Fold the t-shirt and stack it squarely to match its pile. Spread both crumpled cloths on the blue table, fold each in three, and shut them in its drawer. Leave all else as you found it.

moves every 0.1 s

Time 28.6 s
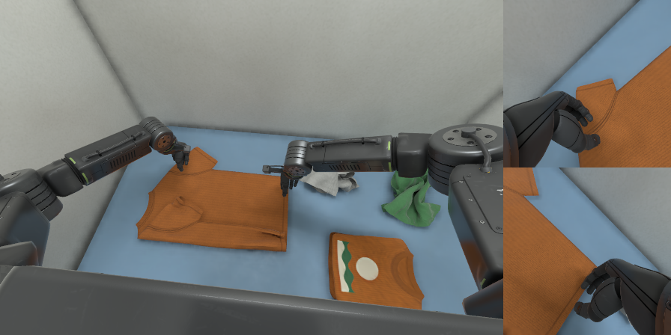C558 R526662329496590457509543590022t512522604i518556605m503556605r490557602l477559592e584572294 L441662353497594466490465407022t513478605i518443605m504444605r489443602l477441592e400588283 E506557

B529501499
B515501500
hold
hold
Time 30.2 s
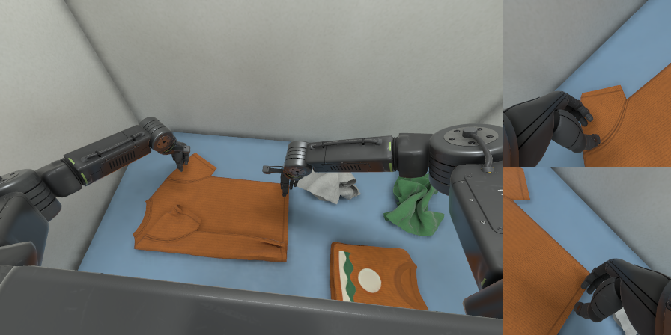C558 R526661330496591459509541591023t512521604i518557605m503557605r490558602l477560592e584572297 L441661353497594467490467406023t513478605i518443605m504443605r489443602l477441592e400588286 E506557

R502501509511500499500 L506501515510500499500
R502503513515500498500 L507504521513500499500i500498500r500498500
R502506514518500498500 L508508524515500498500
R501509514519500498500 L508511525517500498500
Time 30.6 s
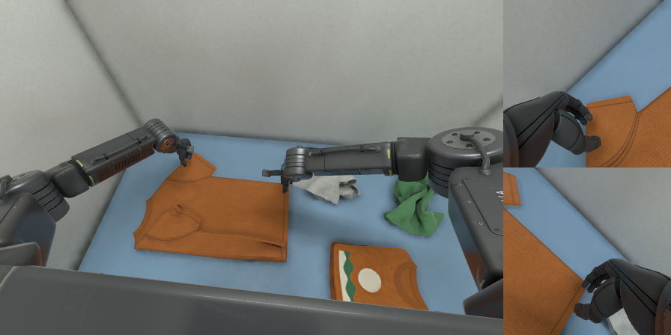C558 R527663334498596474510526596027t512520604i518559605m503559605r490560602l477561592e585573296 L443663361498598480490480403028t513481605i518441605m504441605r489440602l477439592e402590286 E506557

R500511513520500498500 L508514525517499498500
R500514512520500498500 L507517523517499499500
R500519511518500499500e490520496 L507521522514499499500
R500524510514500499500 L507525520510500499500
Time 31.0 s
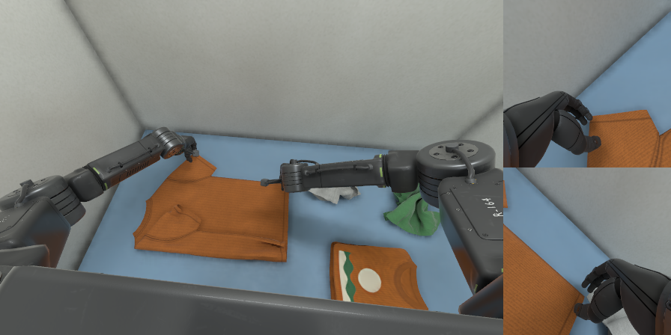C558 R527668340499600494510506599027t512520604i518559605m503559605r490560602l477561592e583579295 L445669369500600496491496400028t513481605i518441605m504441605r489440602l477438592e407595287 E506557

R500526508509500499500 L506525516
R500525505 L504522512503500500500
R500517502502500500500 L502513507
hold
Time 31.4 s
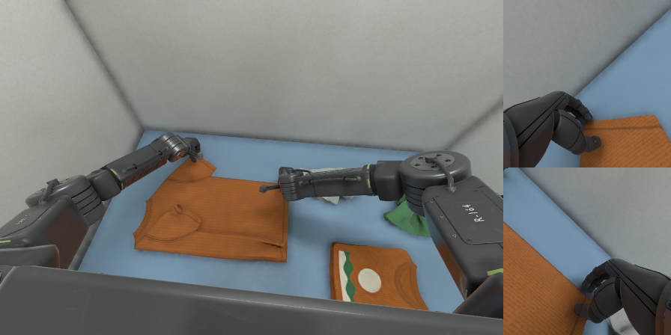C558 R527676341500600500510500599027t512520604i518559605m503559605r490560602l477561592e579585293 L446676373500600500490500400028t513481605i518441605m504441605r489440602l477438592e414598289 E506557

L500501500
hold
hold
R501500500
hold
